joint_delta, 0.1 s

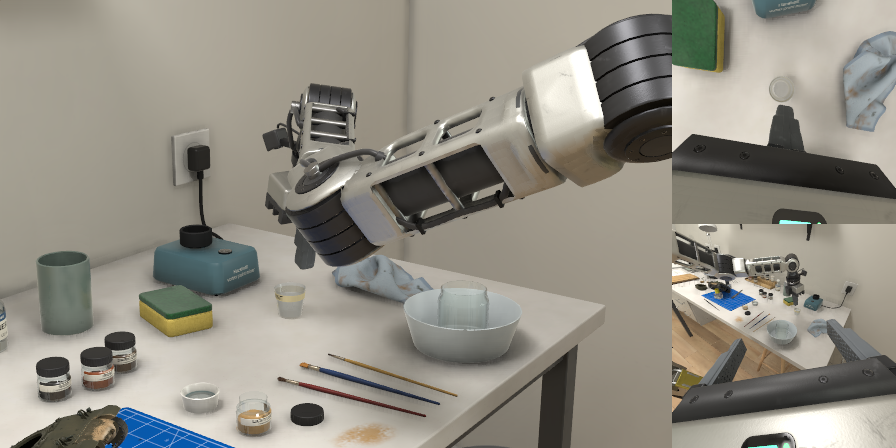R joints 19 36 -8 130 94 -66 131, 374 -72 292, 22 95 -24, 94 -14 32, 110. L joints 48 45 -34 72 48 -85 29, 567 416 88, 29 10 -95, 35 -94 1, 0. Torso joints 375. Camera -678 578 496, 95 -15 -28, -16 -99 0

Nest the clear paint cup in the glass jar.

L510485494450489526478500
